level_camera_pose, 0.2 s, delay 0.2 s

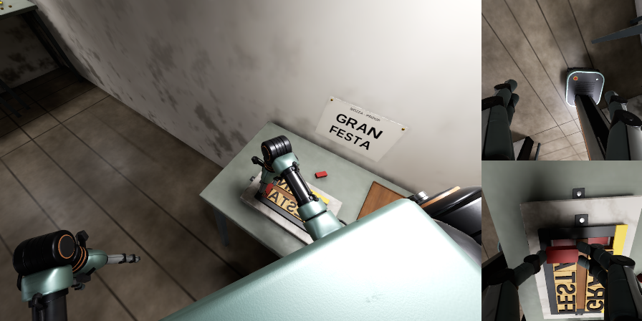R 110 723 387, 1 100 0, 60 0 80, 43, tips 0 -30 145, 12 30 146, -12 30 146. L -376 676 90, 0 100 0, 91 0 40, 126, tips 0 75 145, 12 -74 147, -12 -74 147. Base. Camera 1675, 1 82 58, 100 -1 0
R527681347501600500560500580043t500500500i500500500m500500500 L406669273500600500591500540126t500500500i500500500m500500500 B500500500

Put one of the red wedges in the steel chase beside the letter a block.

R529681347500600500560500580028t500513497i500491498m500490498 L407668272500600500591500540126 B497499499
